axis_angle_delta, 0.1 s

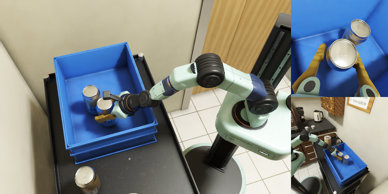R 249 -462 938, 12 -75 -65, -99 -16 0, 72. Camera 624 -89 1754, -50 -27 -82, -47 88 -1

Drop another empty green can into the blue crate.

position: 0.0 0.0 0.0; rotation: 0.85 -0.45 0.29 0.2; gripper: 8.1
